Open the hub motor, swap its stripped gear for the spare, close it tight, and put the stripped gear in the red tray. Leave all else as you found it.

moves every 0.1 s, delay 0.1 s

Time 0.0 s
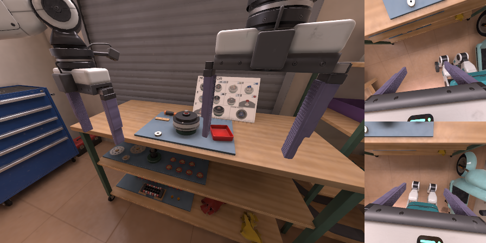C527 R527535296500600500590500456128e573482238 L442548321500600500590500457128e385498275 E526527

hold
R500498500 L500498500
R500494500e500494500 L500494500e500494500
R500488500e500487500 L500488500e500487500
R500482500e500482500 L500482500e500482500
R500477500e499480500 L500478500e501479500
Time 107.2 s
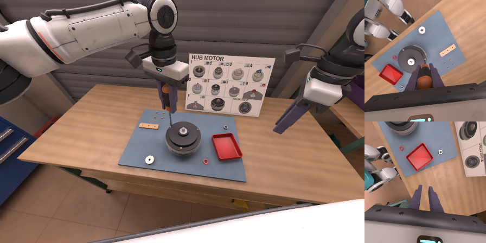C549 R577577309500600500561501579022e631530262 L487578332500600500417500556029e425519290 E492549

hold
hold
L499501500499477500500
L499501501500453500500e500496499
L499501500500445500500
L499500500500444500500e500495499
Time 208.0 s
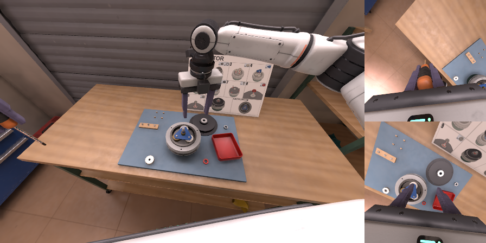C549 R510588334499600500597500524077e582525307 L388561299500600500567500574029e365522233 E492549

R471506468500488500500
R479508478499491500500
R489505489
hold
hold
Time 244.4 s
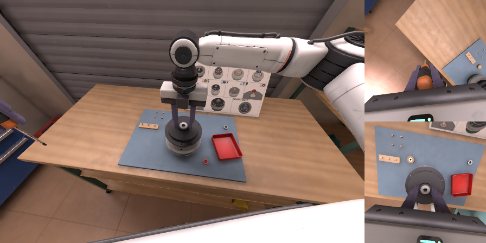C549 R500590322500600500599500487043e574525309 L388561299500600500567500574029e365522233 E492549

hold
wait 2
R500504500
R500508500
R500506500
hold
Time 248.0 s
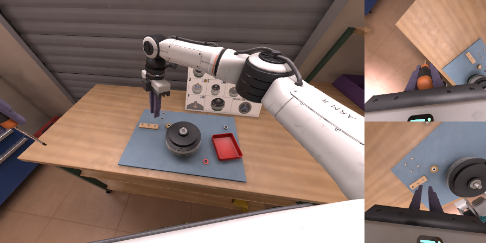C549 R467600346482598491556502417020e540534308 L388561299500600500567500574029e365522233 E492549

R497533502498512502500
R499518500
R500506500
hold
hold
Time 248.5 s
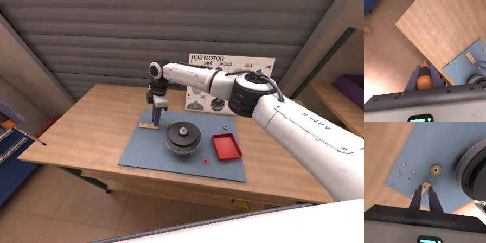C549 R465615347478597491538500408020e539543307 L388561299500600500567500574029e365522233 E492549

hold
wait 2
R500507500
R501514501
R500513500
R500508500
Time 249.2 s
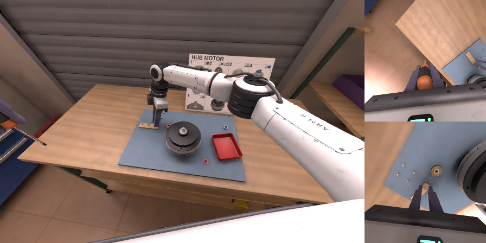C549 R465619348478597491539500408020e538545307 L388561299500600500567500574029e365522233 E492549

hold
R500501500
R500500500500500500497
hold
hold
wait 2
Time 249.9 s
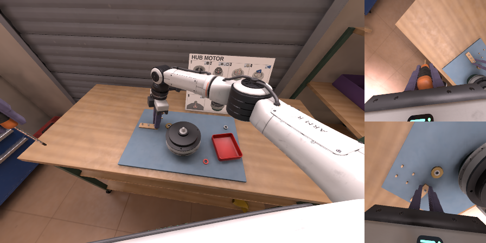C549 R465620348478597491539500408020e538546307 L388561299500600500567500574029e365522233 E492549

R500500500500501500497
hold
R500500500500500500497
hold
R500500500500500500497
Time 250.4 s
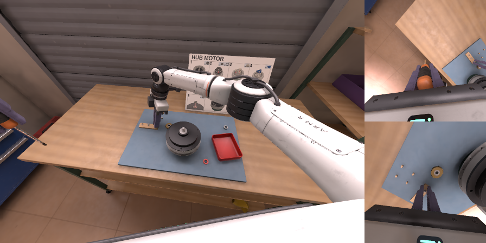C549 R465620348478597491538500407011e538546307 L388561299500600500567500574029e365522233 E492549

hold
hold
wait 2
R500491500
R500481500500498500500e501487502
R501476499502488499500
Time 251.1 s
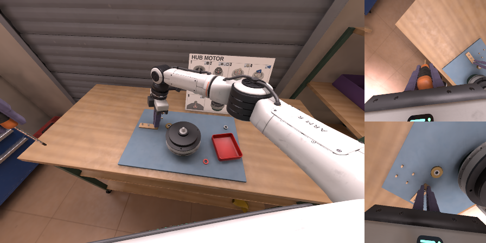C549 R465617348478597491538500408008e539543307 L388561299500600500567500574029e365522233 E492549

R502476498504476498500
R503475498505465497500
R505474498505459496500
R508475495504456495500
R511476493503455496500
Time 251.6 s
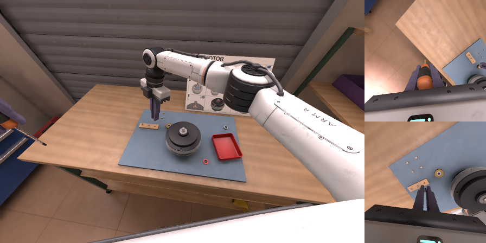C549 R466605347487599489578504437008e533537306 L388561299500600500567500574029e365522233 E492549

R514479490501456496500e496484498
R518484487500456496500
R521490484498455497500
R523496483496456497500
R523500483495456497500e514499504
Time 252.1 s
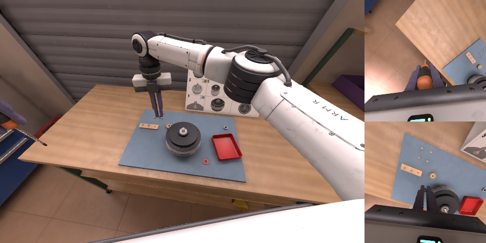C549 R476595340506599487596498527008e536531307 L388562299500600500567500574029e365522233 E492549

R522504483494458497500e510499504
R517510487494466497500e505503502
R511514492495476498500
R505511496497488499500
hold
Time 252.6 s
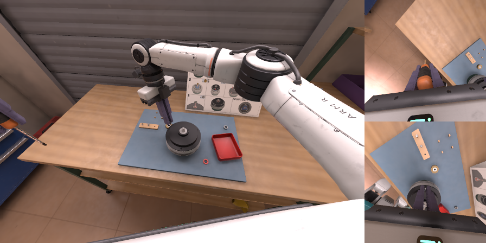C549 R485598333519597486563499577008e539531308 L388561299500600500567500574029e365522233 E492549

R500500500499500500500
hold
R500500500500500500500
hold
hold
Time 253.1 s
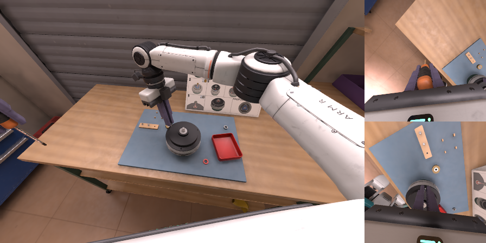C549 R485599333519597485561500579008e539532308 L388561299500600500567500574029e365522233 E492549

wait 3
R500504500
R500507500
R500506500
hold
hold
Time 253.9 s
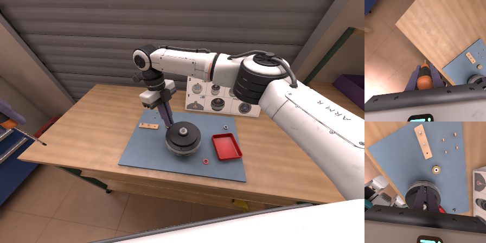C549 R486601333519597485561500579008e539533308 L388561299500600500567500574029e365522233 E492549

hold
R500501500
R500502500
R500503500
R500503500
hold
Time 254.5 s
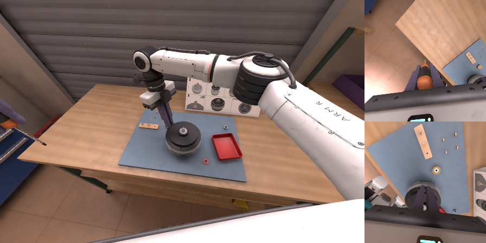C549 R485602333519597485561500579008e539533308 L388561299500600500567500574029e365522233 E492549

hold
hold
R500502500
R500503500
R500503500
R500501500
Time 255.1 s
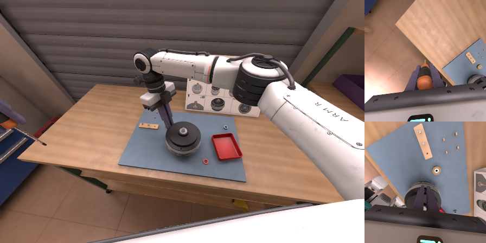C549 R485603333519597485561500579009e539534308 L388561299500600500567500574029e365522233 E492549

hold
hold
R500501500500500500512
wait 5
R500499500
hold
hold
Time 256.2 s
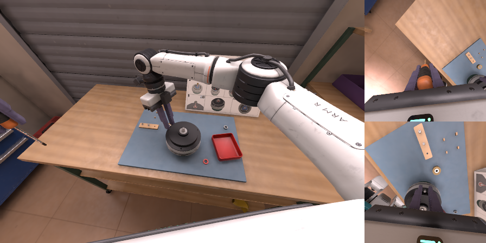C549 R485603333519597485561500579020e539534308 L388561299500600500567500574029e365522233 E492549

hold
R500487500
R497475502501500501500
R481476509504500505500
R464484516506500509500
R452497522508500511500
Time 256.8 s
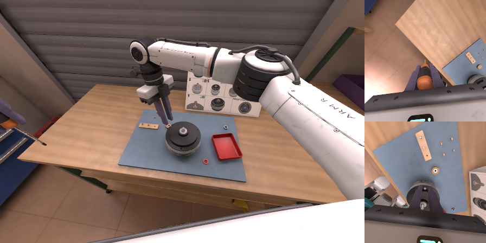C549 R482596335516598488561500579020e537530307 L388561299500600500567500574029e365522233 E492549

R449510525510500512500e469503488
R457530521511500513500e487513496
R470544516511500513500e508522504
R483544510509500511500
R492534505506500509500
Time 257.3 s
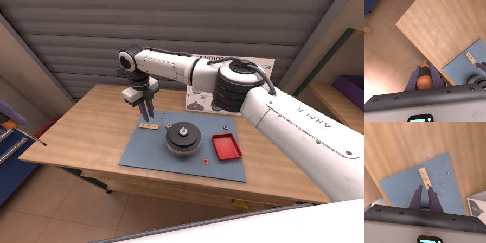C549 R459606346494600505561500579020e527536304 L388562299500600500567500574029e365522233 E492549

R497519501
R500506500501500502500
hold
hold
hold
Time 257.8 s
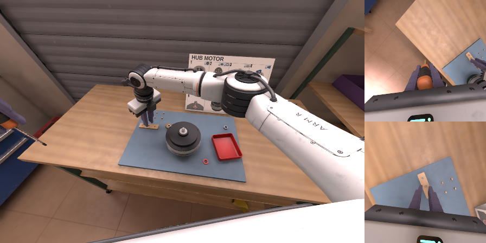C549 R457615347486598510561501579020e533541306 L388561299500600500567500574029e365522233 E492549

hold
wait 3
R501508500
R501514500
R500513500
R500508500501500499500
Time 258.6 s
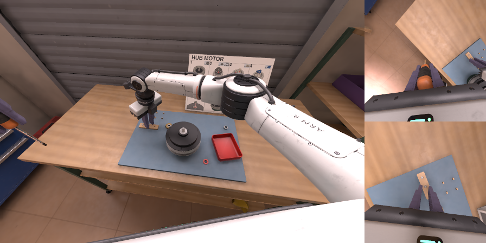C549 R457619347486598510561501579020e533543306 L388561299500600500567500574029e365522233 E492549

R500504500
R500501500500500500500
hold
R500500500500500500497
hold
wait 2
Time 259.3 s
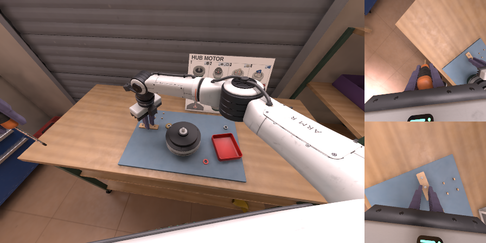C549 R457620347487599511561500579020e532544305 L388561299500600500567500574029e365522233 E492549

hold
R500500500500500500497
hold
R500500500500500500497
hold
